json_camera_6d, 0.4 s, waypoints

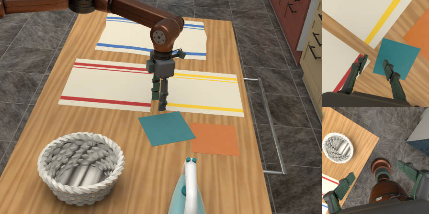R -487 -37 950, -7 80 59, -74 36 -58, 138. L -7 -25 1532, -7 80 59, 34 58 -74, 57. Camera 1825, 7 -80 -59
{"right": {"position": [-0.487, -0.037, 0.950], "rotation": [0.673, 0.478, -0.564, -0.736, 0.357, -0.576], "gripper": 0.138}, "left": {"position": [-0.007, -0.025, 1.532], "rotation": [0.939, -0.146, 0.312, 0.337, 0.577, -0.744], "gripper": 0.057}}

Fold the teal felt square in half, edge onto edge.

{"right": {"position": [-0.487, -0.036, 0.949], "rotation": [0.673, 0.477, -0.564, -0.736, 0.357, -0.575], "gripper": 0.138}, "left": {"position": [0.009, 0.009, 1.498], "rotation": [0.939, -0.146, 0.313, 0.337, 0.578, -0.743], "gripper": 0.068}}
